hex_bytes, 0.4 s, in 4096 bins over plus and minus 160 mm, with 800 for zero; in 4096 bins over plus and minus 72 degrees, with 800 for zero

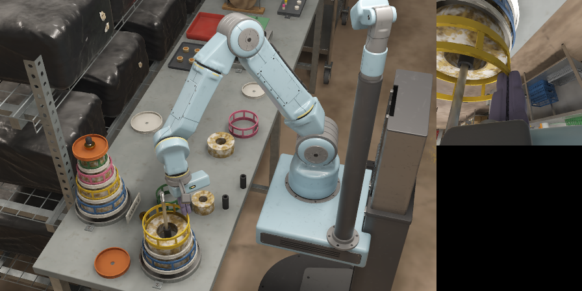R -123 1214 1074, 14 95 -28, 89 1 46, 1. Base. Camera 1382, -2 68 74, 100 3 0

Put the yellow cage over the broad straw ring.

8597FF90F800800800FFF800800800
